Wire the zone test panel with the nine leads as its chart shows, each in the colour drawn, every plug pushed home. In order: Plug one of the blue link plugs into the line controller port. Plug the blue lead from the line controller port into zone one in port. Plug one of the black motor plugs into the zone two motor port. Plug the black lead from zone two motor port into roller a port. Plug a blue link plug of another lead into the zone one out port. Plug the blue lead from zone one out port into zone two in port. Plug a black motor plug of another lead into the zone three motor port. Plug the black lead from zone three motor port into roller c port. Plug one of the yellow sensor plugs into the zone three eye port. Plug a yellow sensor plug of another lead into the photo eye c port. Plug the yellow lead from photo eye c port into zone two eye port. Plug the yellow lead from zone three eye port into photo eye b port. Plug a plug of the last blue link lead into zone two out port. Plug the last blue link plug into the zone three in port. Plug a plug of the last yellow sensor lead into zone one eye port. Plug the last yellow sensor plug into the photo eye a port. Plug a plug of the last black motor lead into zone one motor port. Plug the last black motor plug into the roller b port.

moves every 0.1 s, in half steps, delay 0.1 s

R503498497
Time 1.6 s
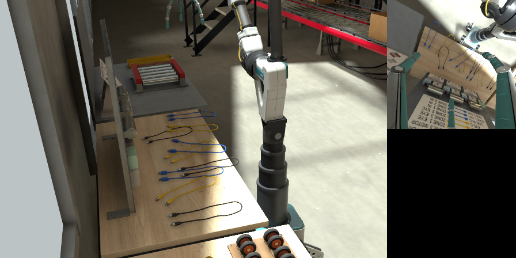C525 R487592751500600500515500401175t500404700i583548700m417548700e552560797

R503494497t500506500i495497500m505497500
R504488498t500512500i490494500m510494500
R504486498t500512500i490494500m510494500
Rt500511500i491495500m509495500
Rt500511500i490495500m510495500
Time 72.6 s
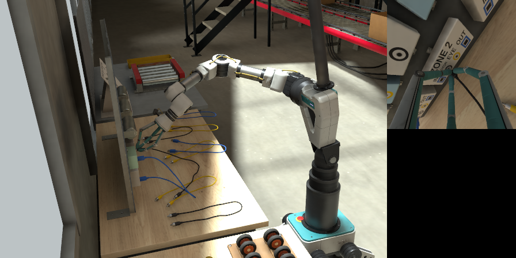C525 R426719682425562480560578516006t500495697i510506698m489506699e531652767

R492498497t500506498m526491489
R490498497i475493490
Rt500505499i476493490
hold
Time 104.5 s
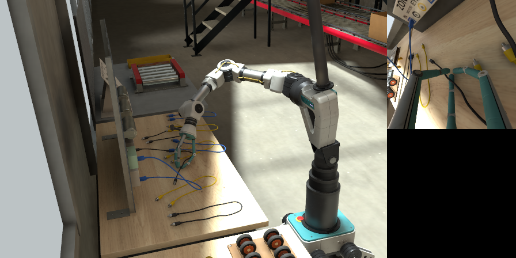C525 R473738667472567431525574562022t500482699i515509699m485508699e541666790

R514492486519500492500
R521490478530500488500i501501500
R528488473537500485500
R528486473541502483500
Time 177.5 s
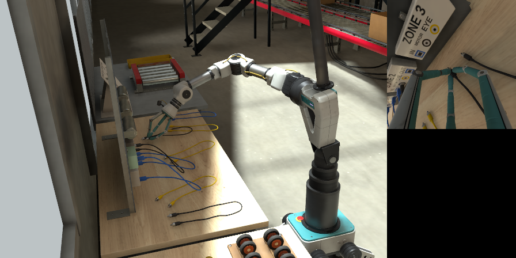C525 R432730738432566467559575529008t500492698i511503699m489504699e557661806

R452434487497538508500i484495494m516495493
R443450487499532507500
R441468487498522505500
R454482488t500504499i483496494m517494494
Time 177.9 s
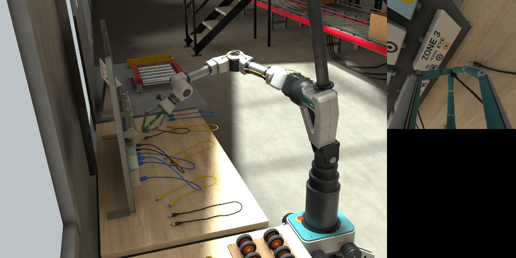C525 R424721737425563480561578516008t500492697i511503699m489504699e551656799

hold
hold
Ri483496494m517495494
hold
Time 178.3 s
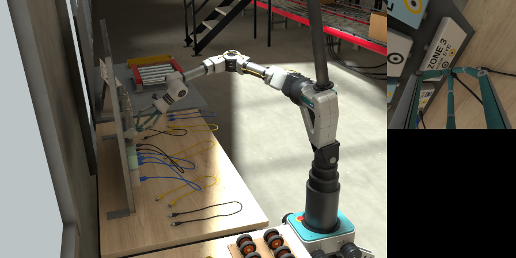C525 R419719736423562482561578513008t500491698i510503699m489504699e548656797

hold
Ri483497494
hold
hold
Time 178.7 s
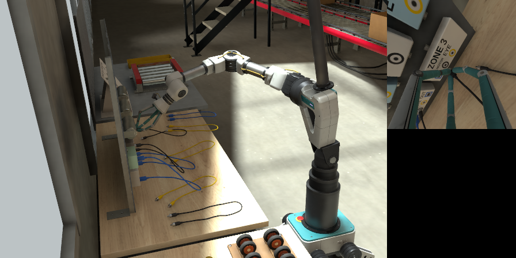C525 R419719736423562482560579513008t500492698i510504699m489504699e548656797

hold
Rm518495493
Rt500503499m518496493
hold
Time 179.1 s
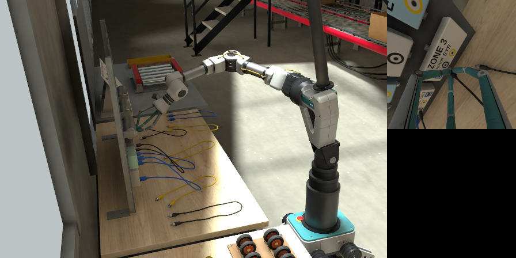C525 R419719736423562482560579513008t500492698i510504699m489504699e548656797

hold
Ri483497494
hold
hold
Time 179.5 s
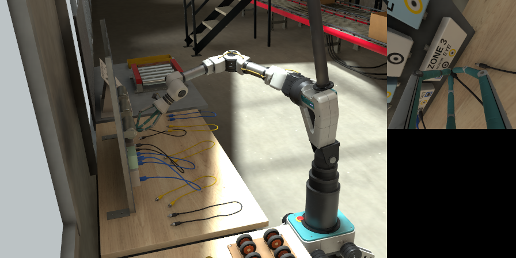C525 R419719736423562482560579513008t500492698i510504699m489504699e548656797

Rt500503500
Rm519496493
hold
hold
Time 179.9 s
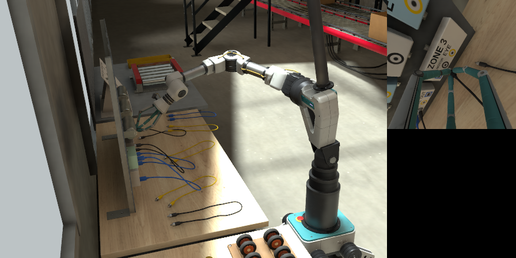C525 R419719736423562482560579513008t500492698i510504699m489505699e548656797

Rt500502499
hold
Ri482497494
hold
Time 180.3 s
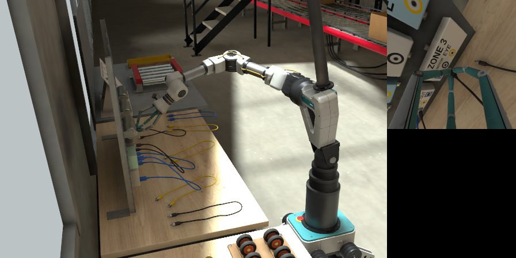C525 R419719736423562482560579513008t500492698i510504699m489505699e548656797

hold
R492496497
R483496496501498502500
R480496493
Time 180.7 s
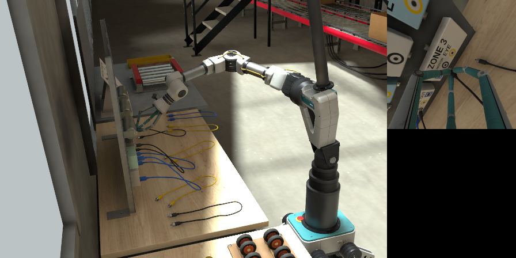C525 R418719736423562482560579513008t500492698i510504699m489505699e548656796

R482498494
R487496495
R488496496i482498494
hold
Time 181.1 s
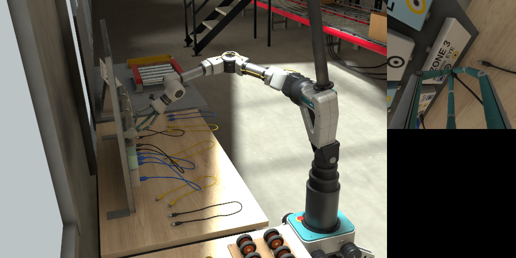C525 R415719736423561482560579514008t500492698i510504699m489505699e546657794

Rt500506497i485493494m515493494
Rt500505498i486492494
hold
Ri484493494m516492494
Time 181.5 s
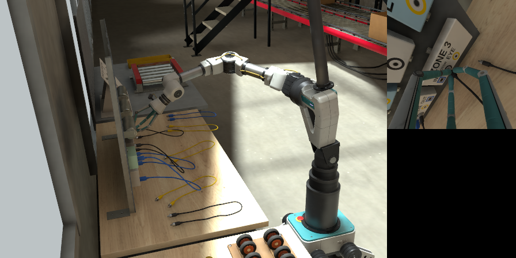C525 R414719736423562482560579514007t500494697i511504699m489505699e546657794

Ri484495494
hold
hold
hold
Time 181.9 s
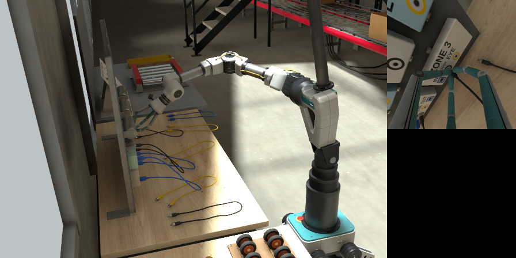C525 R414719736423562482560579514007t500494697i510504699m489505699e546657794

Ri484496494
Rt500503499
hold
hold
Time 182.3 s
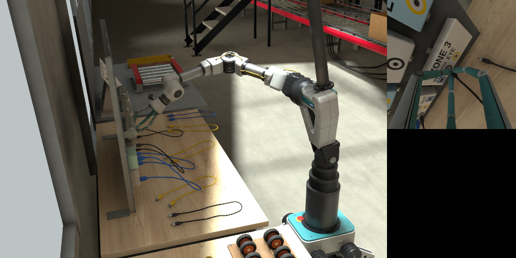C525 R414719736423562482560579514007t500494697i510504699m489505699e546657794

hold
Ri483496494
Rt500508497i477493491m522489490
R498496496t500509496i476492490m524488489
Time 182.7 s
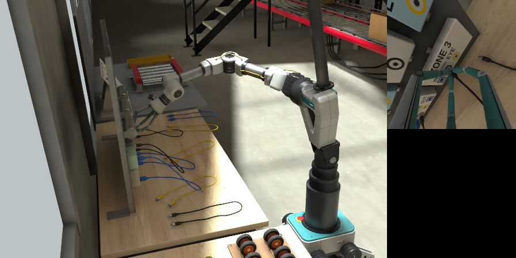C525 R414719736423562482560579514007t500494697i510504699m489505699e546657794

R497496497i475492490
R494496496t500508497m525488489
R494496496t500507498
R493496494m524488489
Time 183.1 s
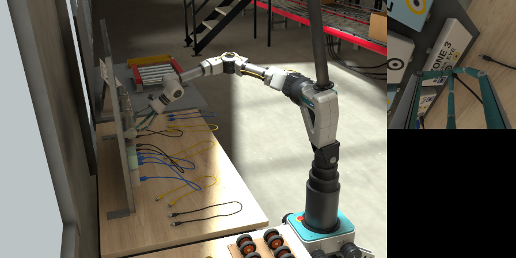C525 R414719736423562482560579514005t500496696i510504699m489505699e545657793

R494496496i475492489
Ri474492489
hold
Rt500505498
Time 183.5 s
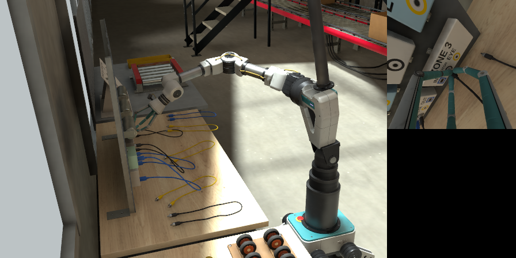C525 R413719735423562482560579514005t500496696i509505699m489506699e545657793

hold
Rm525488489
Rt500505499
Ri475492489
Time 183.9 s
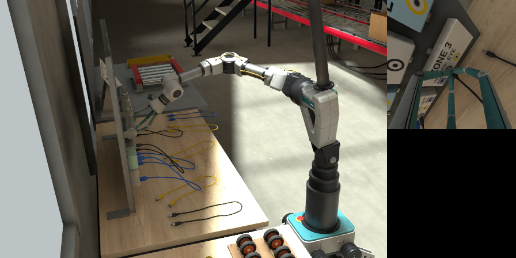C525 R413719735423562482560579514005t500496696i509505699m489506699e545657793

hold
hold
hold
hold
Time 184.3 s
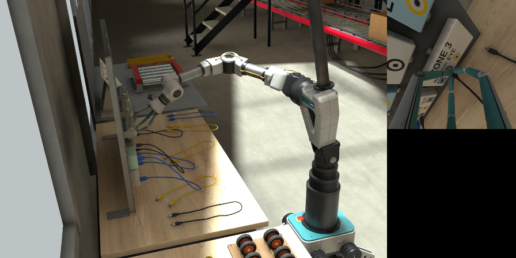C525 R413719735423562482560579514005t500496696i509505699m489506699e545657793

Rt500504499m526489489
hold
Ri474493490
Ri474493489
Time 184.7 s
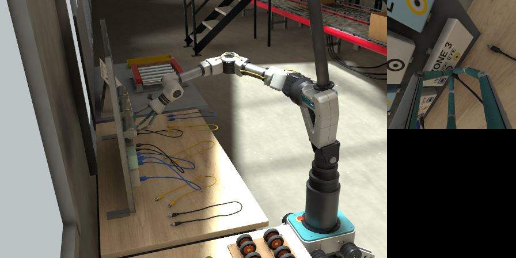C525 R413719735423562482560579514005t500496696i509505699m489506699e545657793

hold
hold
R501498497t500503499i483495493m518493493
R504498498t500501500i496499499m504498499
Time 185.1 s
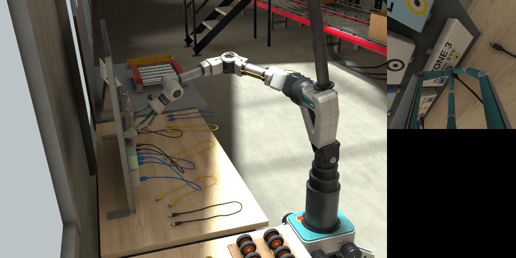C525 R413719735423562482560579514005t500496696i509506699m489506699e545657793

R506498500t500499500i501500500m499500500
R511496500
Rt500499500i500500499m500500499
Rt500498500i500501500m500501500
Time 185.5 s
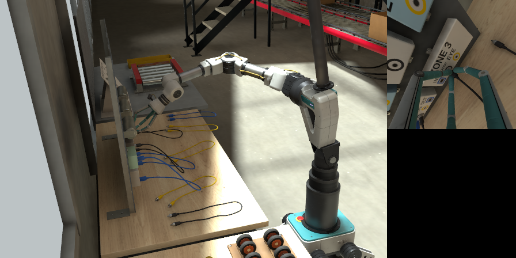C525 R414719736423561482560579514009t500495697i512506699m487507699e546657794

Rt500496500i502502500m498502500
Rt500497500i502502500
Rt500498500
R504498498t500495501
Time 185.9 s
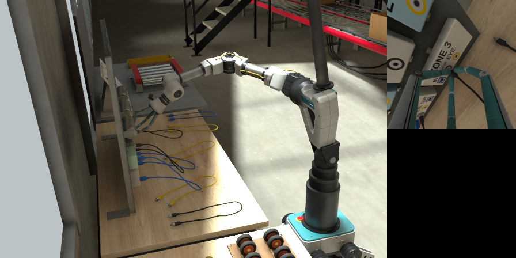C525 R414719736423561482560579514014t500491697i513508699m485508699e546657794

R511502500497500510500t500494502
R520508502495502519500t500494502i501500500
R532516504493502531500
R538520502493500535500t500498501i501500501
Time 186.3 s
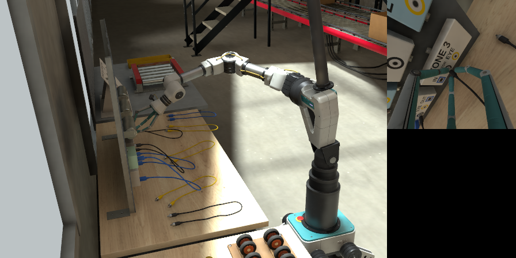C525 R415720736419556482555583512019t500485699i514508699m485508699e548658797

R537520500494500537500
R530514501493500535500
R520504502495500526500
hold
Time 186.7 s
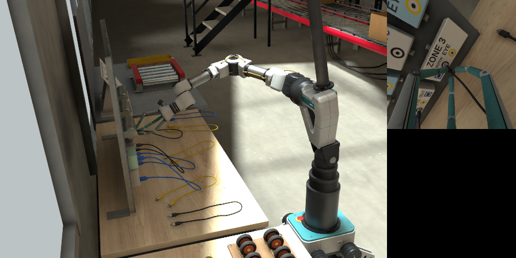C525 R420723737410538480537592509021t500483699i515508700m485508699e554667804

hold
hold
hold
hold
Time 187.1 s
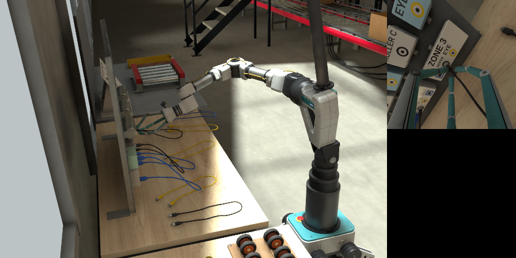C525 R420722737408535479534594508021t500483699i515508700m485508699e554668805

hold
hold
R502498499
hold
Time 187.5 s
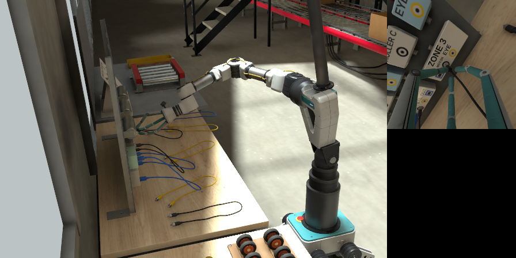C525 R420722737408535479534594508021t500483699i515508700m485508699e554668805

hold
hold
hold
hold
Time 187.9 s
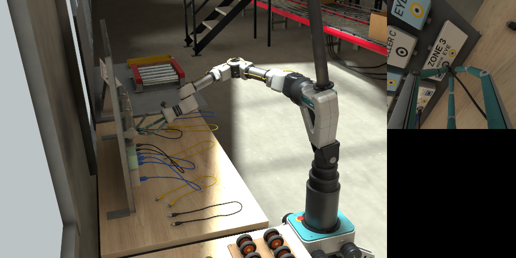C525 R420722737408535479534594508021t500483699i515508700m485508699e554668805

hold
hold
hold
hold
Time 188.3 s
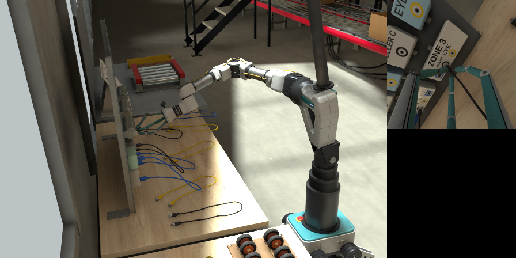C525 R420722737408535479534594508021t500483699i515508700m485508699e554668805

hold
hold
R503496501t500504500i495498500m503498500
R502498504t500505500m504498500
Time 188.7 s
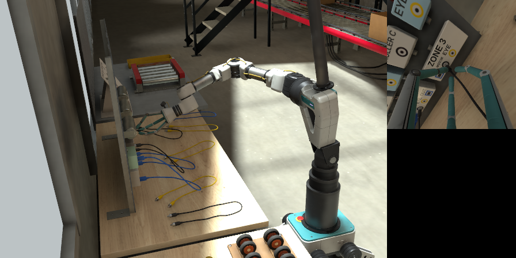C525 R420722737408535479534594508021t500483699i515508700m485508699e554668805

Rt500505500i495497499
Rt500505500i495497499m504498500
R501496497t500505500i495497500m504498500
Rt500505500m504498500
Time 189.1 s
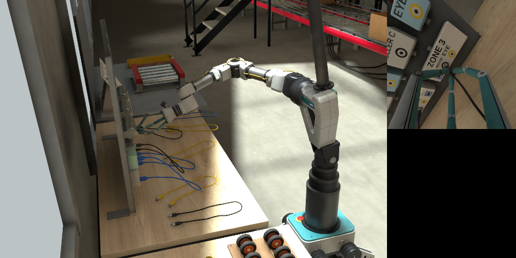C525 R420722738408535479534594508007t500491699i508504699m490506699e554668805

R500494496t500501500i496498500m504498500
R498492494t500499500i495497500m504497500
R495490493m505496500
R494488492i494496499
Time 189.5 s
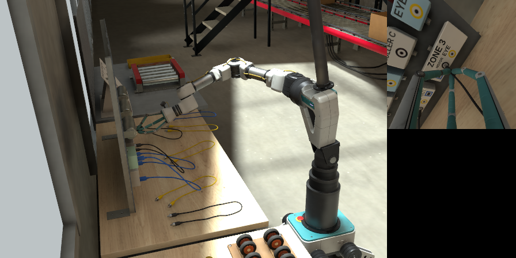C525 R420722738409535479534594508004t500492700i506503701m492506700e554668805

R493488492t500505498i493496497m507495497
R491490493t500509497i488493495m511493495
R487492495
R482492492
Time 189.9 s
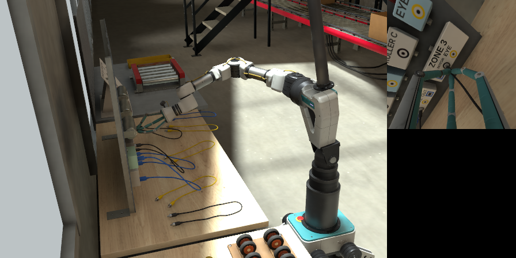C525 R420721737409535479534594508002t500494699i505503700m492506700e554667804

R477492492499500503500
R475492491
R472492490t500506498i488492494m513490495
R469490489i486491494m514488495
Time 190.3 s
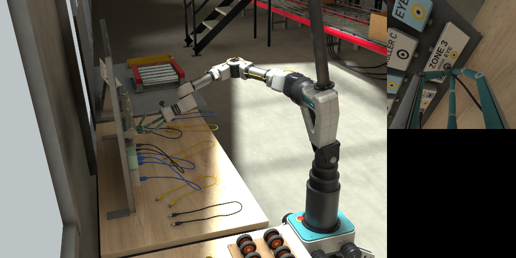C525 R418721737408535479534594508001t500498697i505504700m492510700e552667803

Rt500504499i484491493m515485494
Rt500504499i483489492m516484492
Rt500504499i481488491m518482491
Rt500505499i480487491m519482491
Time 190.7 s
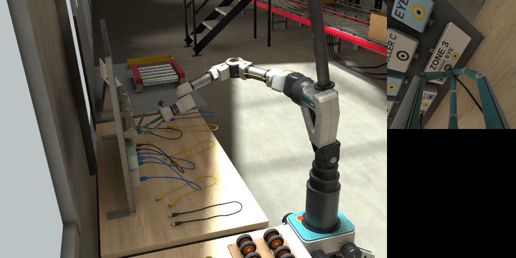C525 R417720737409535479534594508003t500502695i506505700m492512700e552667802

Rt500506499i479485490m521481490
Rt500506498i477485489m522480489
R481494490t500507498i476484488m523479488
R480490489t500508497i475483487m524478487
R480488489
R479486487
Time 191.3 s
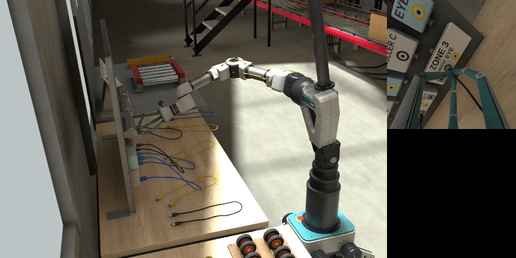C525 R417720737409535480534594508003t500502694i505506700m492512700e552667802

R479484487
hold
R481486486
hold
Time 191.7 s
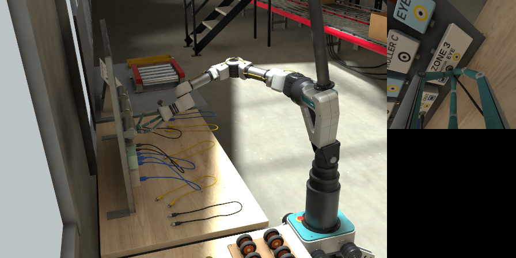C525 R416719736409535480534594508003t500502695i506505700m492512700e551666802

hold
hold
hold
R493494494t500508498i475484488m524480489
R501494497t500501500i484489492m516485492
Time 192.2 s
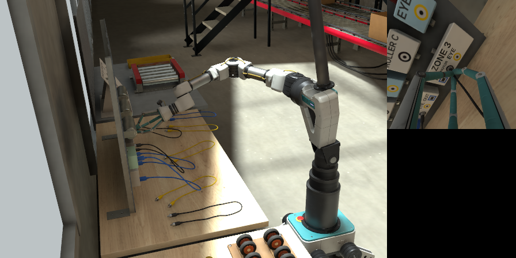C525 R416719736409535480534594508003t500502695i506505700m492512700e551666802

R509496501t500489503i499498497m502493497
R516494502t500482504i509504499m493498499
R526486505t500481505i509506500m491499500
R535474507500500500500t500491502i508506501m491500500
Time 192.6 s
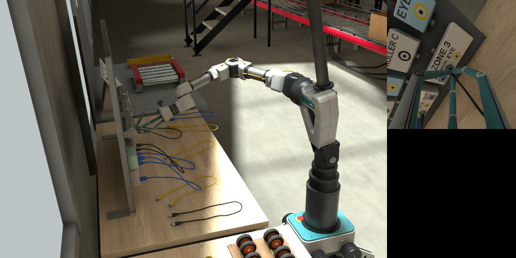C525 R417719736408534479533594508014t500486699i511506699m489508699e553667804

R533460506499506498500m497500500
R526448505500512494500e512476508
R516450517498522490500m501500500e501472497
R510460535498530484500
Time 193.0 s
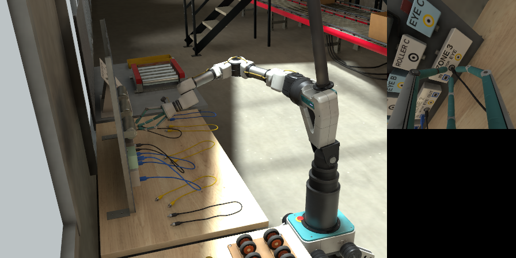C525 R421713738408536483535593506025t500481700i516510699m483509699e556664806

R507482549497538482500
R504504557496540480500
R504520563496542480500
R503530570496542480500
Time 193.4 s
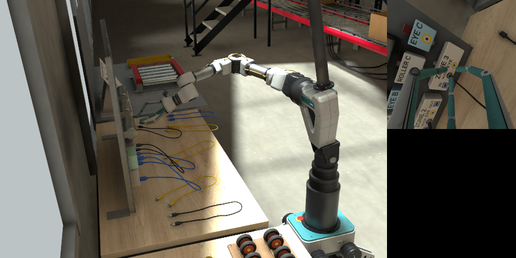C525 R422712747411545501545589496025t500481700i516510699m484509699e554662804

R503536576496542480500
R504540578496540480500e478496479
R503540581497540482500
R501540582499542481500
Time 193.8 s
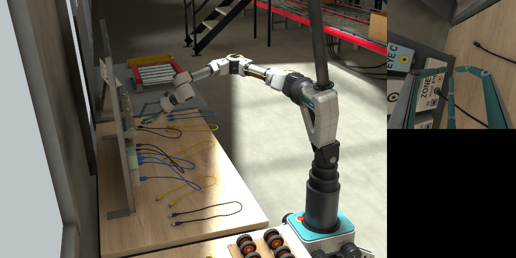C525 R423719762419555519552583482025t500481700i516510699m484509699e551661801

R501540582499542481500
R500540580498540479500
R501532565498534484500
R503524549497524488500
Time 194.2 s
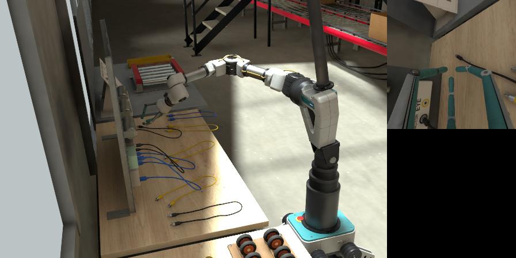C525 R423727776432564536556577469024t500481700i516510699m484509699e547662797

R502512527500514494500
hold
R503498503
hold
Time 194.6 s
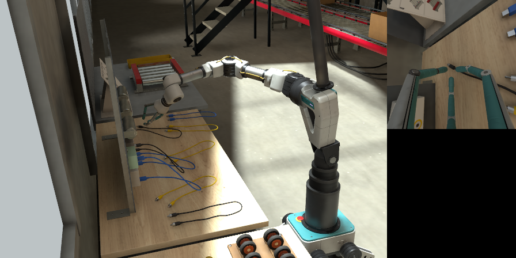C525 R424730782438567541556574464024t500481700i516510699m484509699e546662795

hold
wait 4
R490504508500492500500
R477512518500484500500
R462522529498474501500
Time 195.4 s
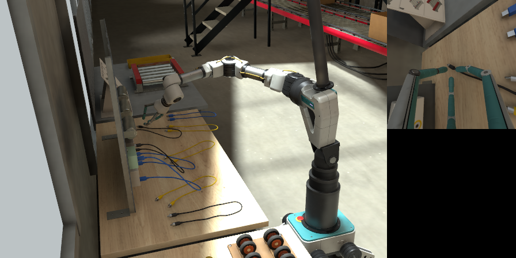C525 R423730782437567540557574465024t500481700i516510699m484509699e546663796

R457526533498470501500
R466526527498474501500
R477526518
R488528507501492502500
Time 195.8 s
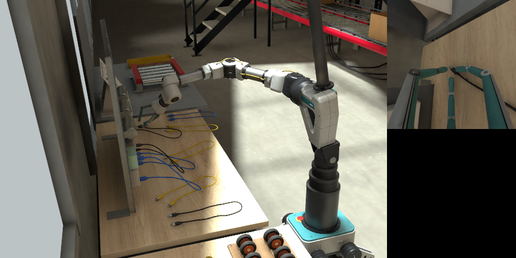C525 R416735787432567530562574473024t500481700i516510699m484509699e547667797

R494528502t500503500i498498500m502500500
R500522500t500505500i496497500m504498500
Rt500505500i496498500
R506508498t500505500i496499501m503500501
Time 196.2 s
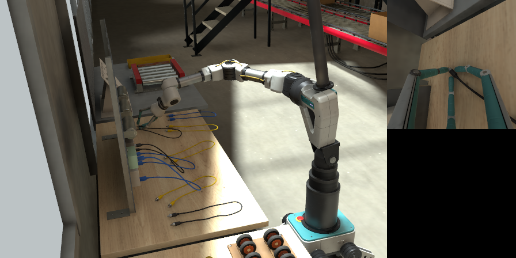C525 R414739787431567528562575474017t500485700i514506699m486506699e546668797

Rt500505500i496500501m504500501
R504506498t500501500i500503501m500503501
R504506498499500498500t500505498i494500498m505500499
Rt500509496i488497495m510497496
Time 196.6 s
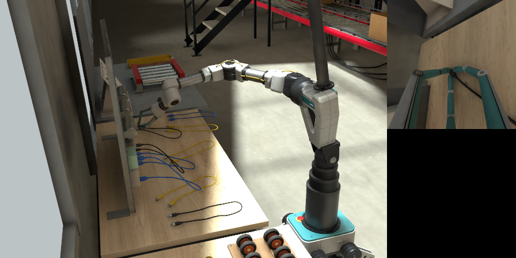C525 R414739787431566528561575475013t500487700i512504700m488504699e547669797

Rt500513495i485495494m514495495
Rt500512496m513496495
hold
hold
